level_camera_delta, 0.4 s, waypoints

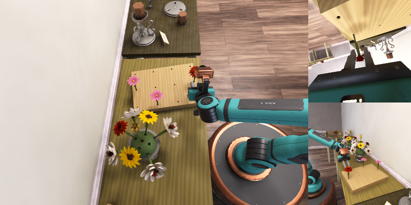R 139 768 476, -9 51 85, -100 -8 -6, 24. Base. Camera 888, -8 89 44, 100 9 0

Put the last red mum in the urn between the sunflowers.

R510518541508495493500 B500500500
